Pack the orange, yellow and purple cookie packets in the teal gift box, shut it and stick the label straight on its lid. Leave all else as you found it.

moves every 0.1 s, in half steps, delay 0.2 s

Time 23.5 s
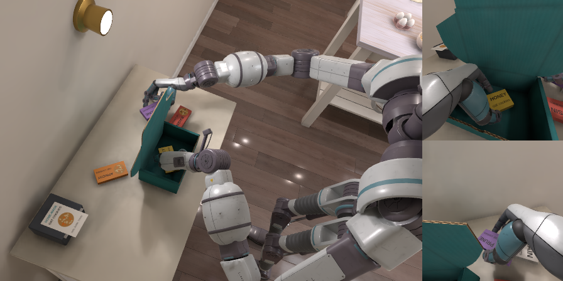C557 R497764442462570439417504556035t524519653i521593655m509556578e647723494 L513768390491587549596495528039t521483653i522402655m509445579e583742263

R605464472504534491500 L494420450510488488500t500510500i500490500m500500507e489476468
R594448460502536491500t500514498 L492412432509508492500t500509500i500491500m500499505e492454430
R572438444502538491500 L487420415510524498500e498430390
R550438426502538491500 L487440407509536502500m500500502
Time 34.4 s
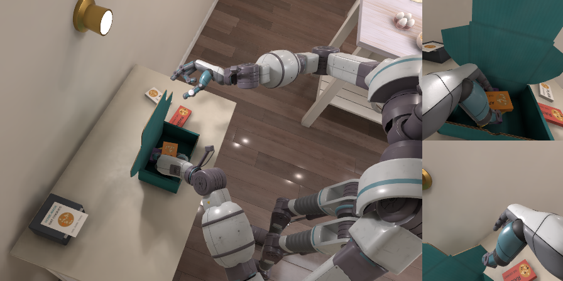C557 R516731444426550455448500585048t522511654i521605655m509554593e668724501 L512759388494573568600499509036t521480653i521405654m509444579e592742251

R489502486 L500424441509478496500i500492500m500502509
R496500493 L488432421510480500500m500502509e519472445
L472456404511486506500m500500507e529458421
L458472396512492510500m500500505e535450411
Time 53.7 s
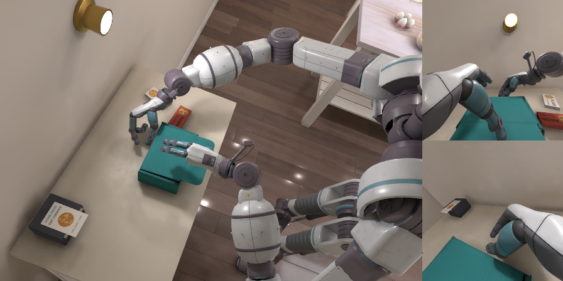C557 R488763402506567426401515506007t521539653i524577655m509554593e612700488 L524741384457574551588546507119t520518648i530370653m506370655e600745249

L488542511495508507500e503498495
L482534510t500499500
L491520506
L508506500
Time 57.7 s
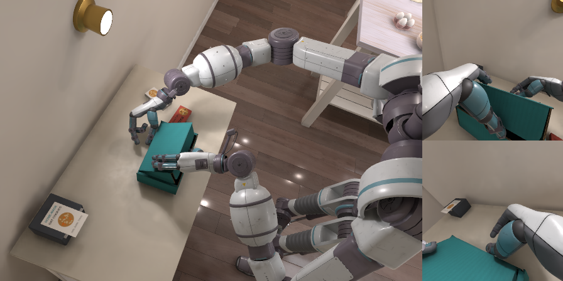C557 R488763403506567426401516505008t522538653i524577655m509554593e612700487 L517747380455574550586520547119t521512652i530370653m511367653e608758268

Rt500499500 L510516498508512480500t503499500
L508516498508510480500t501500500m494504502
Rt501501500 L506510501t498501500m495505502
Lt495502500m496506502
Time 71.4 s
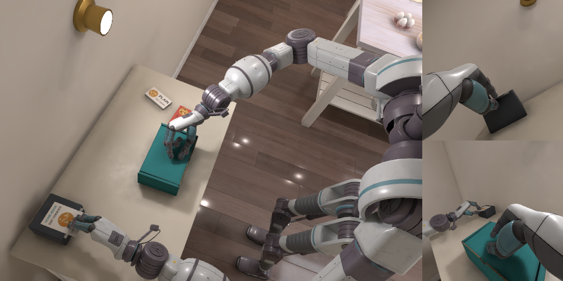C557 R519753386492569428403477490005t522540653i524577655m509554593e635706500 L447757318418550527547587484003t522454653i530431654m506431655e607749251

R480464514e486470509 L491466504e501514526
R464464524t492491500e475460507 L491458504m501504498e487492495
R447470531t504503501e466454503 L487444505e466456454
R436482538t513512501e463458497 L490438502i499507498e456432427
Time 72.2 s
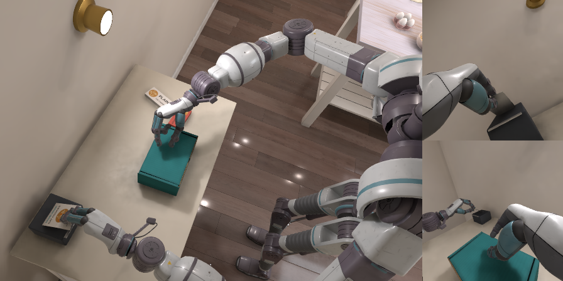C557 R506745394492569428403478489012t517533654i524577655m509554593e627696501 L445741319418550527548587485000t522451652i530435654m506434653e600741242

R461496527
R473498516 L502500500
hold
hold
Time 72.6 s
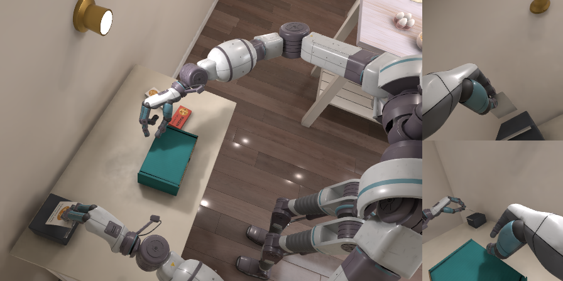C557 R495743401492569428403478489007t521539653i524577655m509554593e623699497 L447733318418550527548587484000t522451652i529435654m506434654e598732234

hold
hold
hold
hold
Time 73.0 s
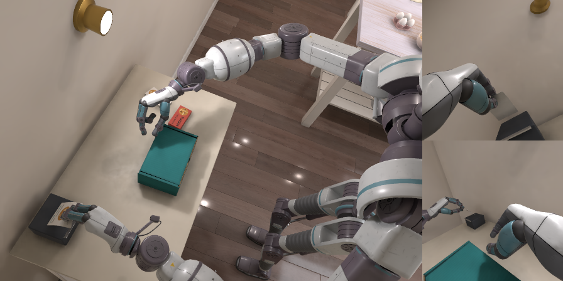C557 R494743401492569428403478489007t521539653i524577655m509554593e623699496 L447733318418550527547587484000t522451652i529435654m506434654e598732234

R500504500
L502502502
hold
hold
hold
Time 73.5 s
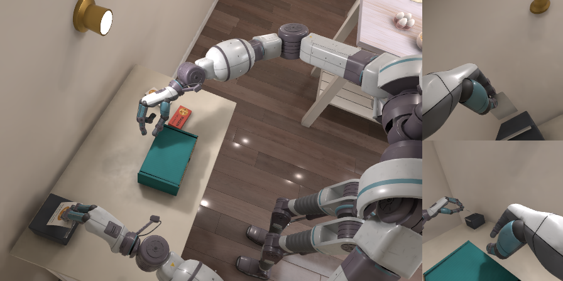C557 R494744401492569429403478489007t521539653i524577655m509554593e623699496 L447733318418550527547587484000t522451652i529435654m506434654e598732234

L511502506
R500502500 L525500511
L541498520
L550496526
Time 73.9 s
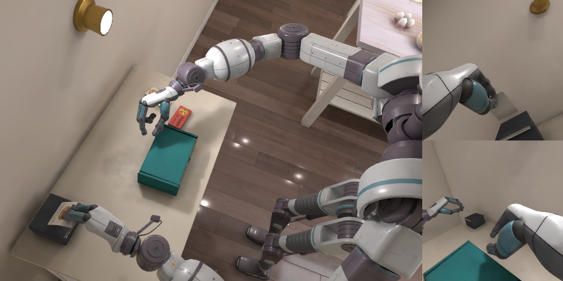C557 R494744401492569429403478489007t521539653i524577655m509554593e623699496 L448733319418550527547587484000t522451652i529435654m506434654e598732234

L564496534e520494479
L576496540e524494479
L587494545e529498482
L596492550500498500500e532504487
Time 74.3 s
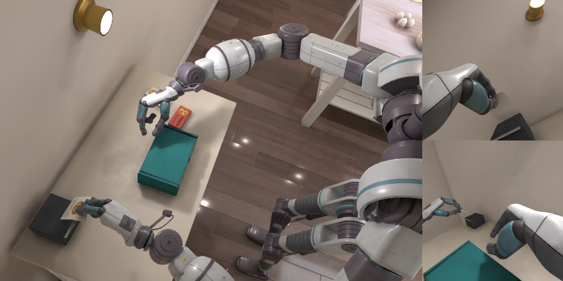C557 R494744401492569428403478489007t521539653i524577655m509554593e623699496 L457733324418550527547587484000t522451652i529435654m506434654e602732230

L603492552e533508491
L605494556e534512495
L603490554e533516501
L602490557e532522508
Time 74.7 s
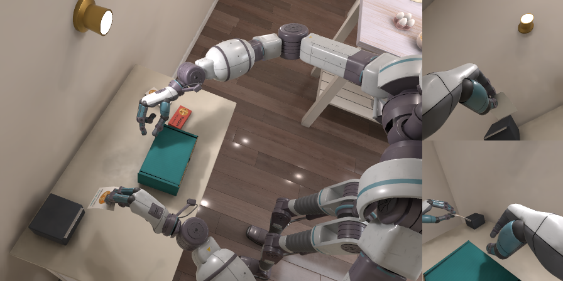C557 R494744401492569428403478489007t521539653i524577655m509554593e623699496 L479731335417550526548586485000t522451652i529435654m506434654e610733227

L598496561500500500500e530530518
L592498571e523540534
L573500587e512552557
L555508601e500562580
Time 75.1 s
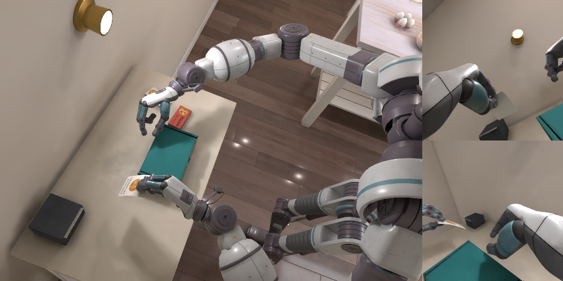C557 R494744401492569429403478489007t521539653i524577655m509554593e623699496 L499730346417550525548586485000t522451652i529435654m506434654e616738230

L541508612e493566595
L538514613500500500500e494564601
L536518607e500558600
L536524595e508548588
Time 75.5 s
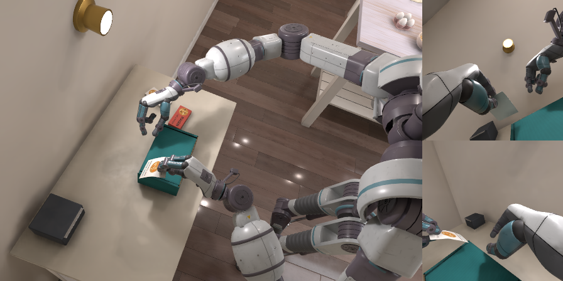C557 R494744401492569429403478489007t521539653i524577655m509554593e623699496 L509731364417550525548587485000t522451652i529435654m506434654e616748243

L537540570e523536561
R500500500 L535552542e534524534
L531558514e538514506
L527548501e534506495
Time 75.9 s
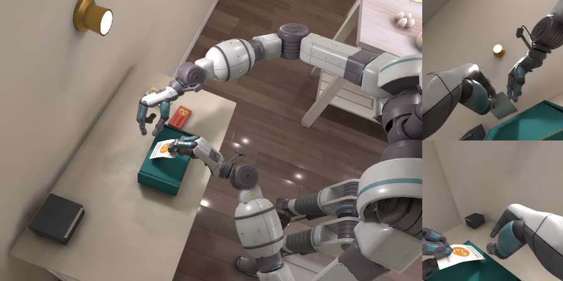C557 R494744402492569429403478489007t521539653i524577655m509554593e623699496 L517737384417550525548587485000t522451652i529435654m506434654e620759262

L520538496e525502491
L514526497
L508514498
hold
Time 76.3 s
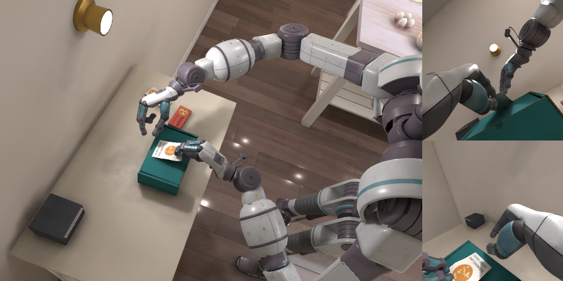C557 R494744401492569429403477489007t521539653i524577655m509554593e623699496 L522746384417550525548587485000t522451652i529435654m506434654e625760261

hold
hold
hold
hold
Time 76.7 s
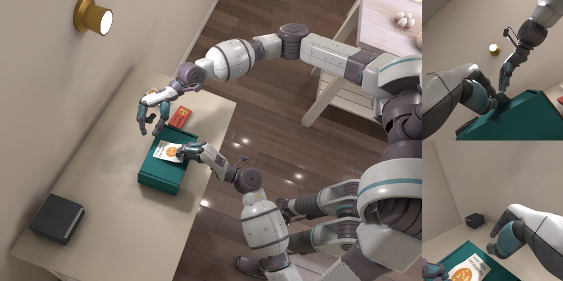C557 R494744402492569429403478489007t521539653i524577655m509554593e623699496 L523747384417550525548587485000t522451652i529435654m506434654e626760261

Lt500491497i500508497m500503499
hold
L500498500
hold
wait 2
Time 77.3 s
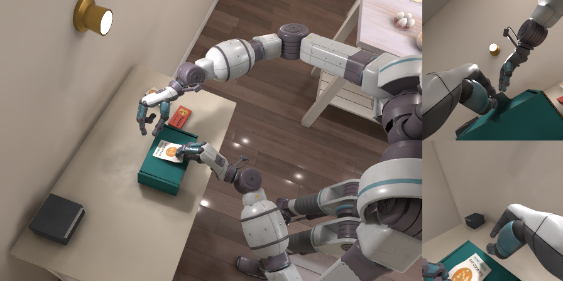C557 R494744401492569429403478489007t521539653i524577655m509554593e623699496 L523747384417550525548587485000t522451652i530435654m506434654e626760261

L492488502
L483474506
L475462507
L477464507500498500500
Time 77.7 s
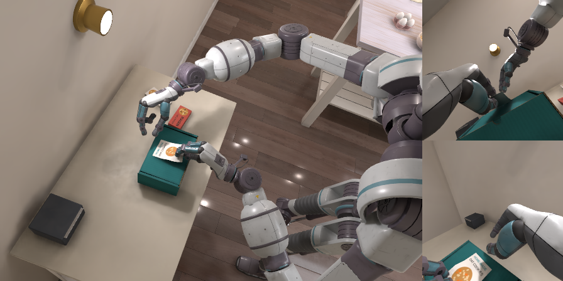C557 R494744401492569429403478489007t521539653i524577655m509554593e623699496 L522746384417550525548587485000t522451652i530435654m506434654e625760261

L487476509500492500500
L502496508500486500500e508516539
L515518505500488500500e522516526
L522532498e527508503
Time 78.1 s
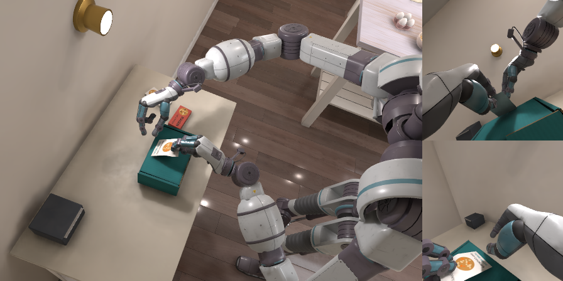C557 R494744401492569429403478489007t521539653i524577655m509554593e623699496 L519740386416550521549586487000t522451652i530435654m506434654e622762267

L523536493e527504490
L517530492e520500490
L509518496
L504508499
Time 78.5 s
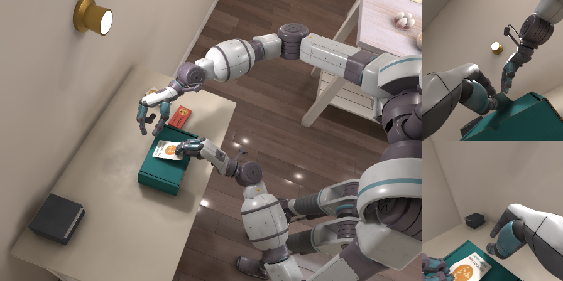C557 R494744401492569429403478489007t521539653i524577655m509554593e623699496 L523746385416550519549587489000t522451652i530435654m506434654e627763266

hold
hold
L500500500
R503502495
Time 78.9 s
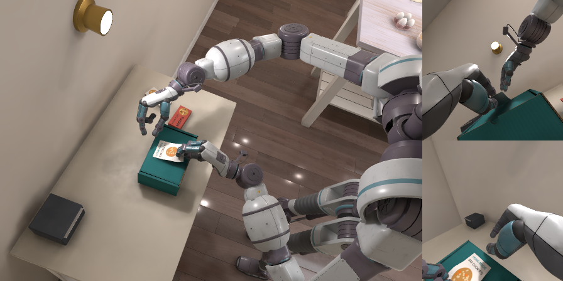C557 R494744402492569429403478489007t521539653i524577655m509554593e623699496 L523747385416550519549587489000t522451652i530435654m506434654e628763266

R511508485
R519516476500502500500
R524520467
R525524464
R524530467
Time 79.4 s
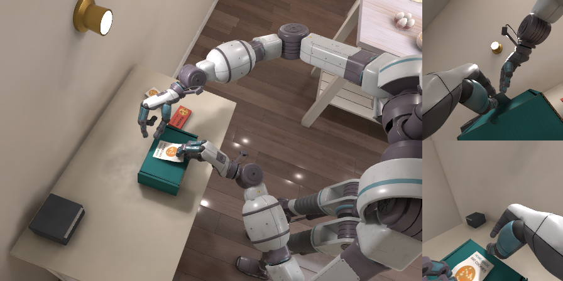C557 R496745399492569429403478490007t521539653i524577655m509554593e623699497 L523747385416550519549587489000t522451652i530435654m506434654e628763266

R518532478
R512530487e500504498
R504520497e498500498
R500510500e500500498
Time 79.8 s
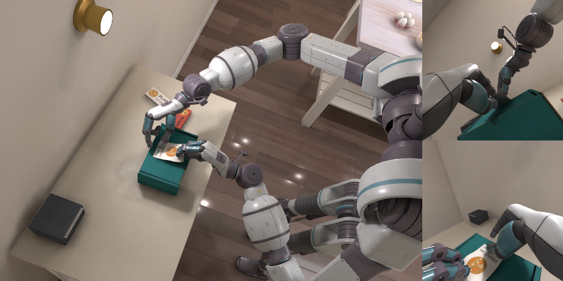C557 R500751393491569429403478490007t521539653i524577655m509554593e623700496 L523747385416550519549587489000t522451652i530435654m506434654e628763266

Re502504498
hold
hold
R500508500t498499501 L494498501495500485500t500495499i500504499m500502500
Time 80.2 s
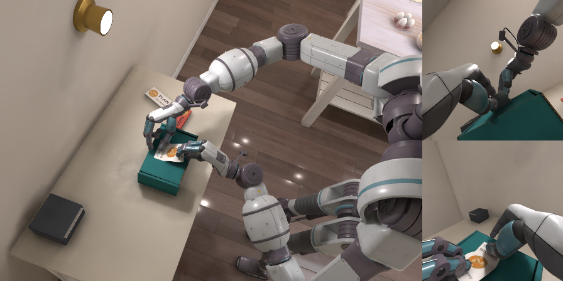C557 R501753392491569428403477490006t523539653i524577655m509554593e623700496 L523747385416550519549587489000t522451652i530435654m506435654e628763266

R500510500t497498501 L490498502492498469500t500501500i500501500m500500501e472500514
L486498503488500460500i500499500m500499500
L484504503487500458500m500499499
Rt496496500 L482500504487500458500t500501500i500499500m500498499
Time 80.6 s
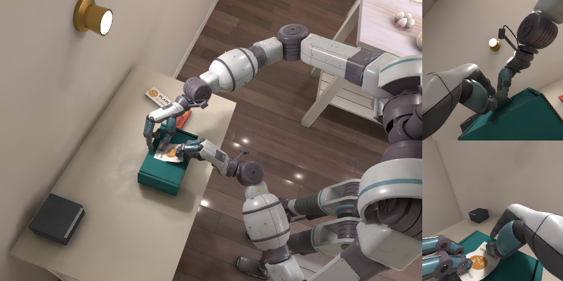C557 R501753392491569428403477490004t523541653i524577655m509554593e623700496 L523747385423561517560579486000t522452652i530434654m506434655e623763268

Rt495496500 L485500505487500458500i500499500
Rt495495500 L487500505485500458500t500505500i500494500m500494500e433492540
Rt495495501 L486500503487500458500t500510500i500491500m500491500e432490545
Rt494495501 L488498502487500458500t499512500i500492500e437490550
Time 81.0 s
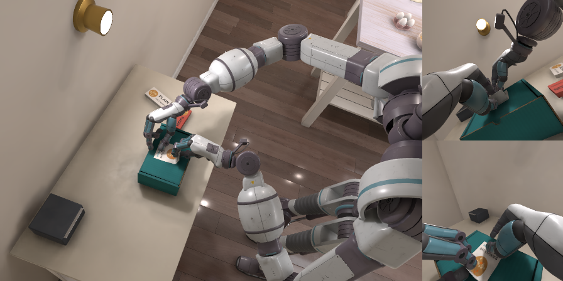C557 R501753392491569428403478490005t523541653i524577655m509554593e623700496 L521749386441580512577560481000t522453652i530433654m506432654e616762273

L492496502487500458500t499512501m500495501e442490555
Rt494494501 L498496500487500458500t499509501i500498500e444488556
Rt493494501 L504494499488500462500
L509492496490500473500t499503501
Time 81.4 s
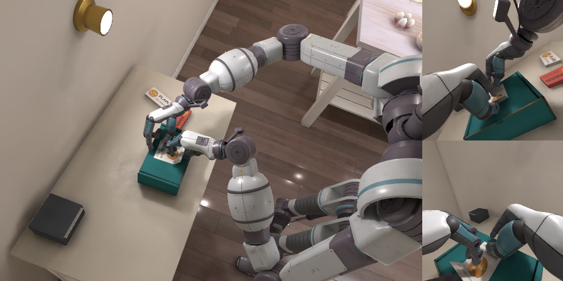C557 R501753392491569428403478490005t523540653i524577655m509554593e623700496 L520749386466594504591534476020t522464653i530424654m506424654e603760282

Rt491496500 L516492497t499501501
Rt490499500
R500512500t489499499 Lt499501500
Rt489500499 Lt499501500
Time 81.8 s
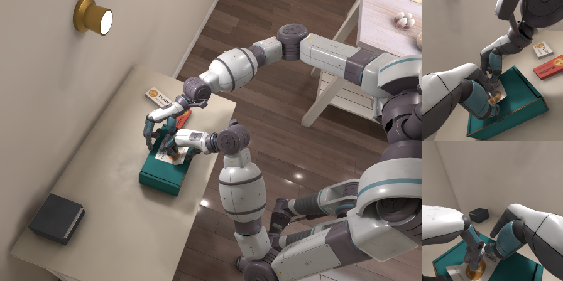C557 R501753392492569428403478490009t525536654i524577655m509554593e623700496 L522749385484599498595515474022t522466654i530423654m506423655e597759289

Rt489500499 Lt499499500
Lt500496500
Rt489500499 Lt501496500
hold
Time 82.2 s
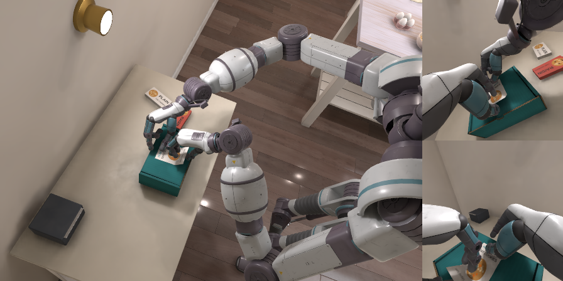C557 R501753392492569428403478490008t523537653i524577655m509554593e623700496 L523748385484599498595515474022t521465654i530423654m506423655e597759290

L496504499
Rt489500499 L494504501
hold
Rt489501499
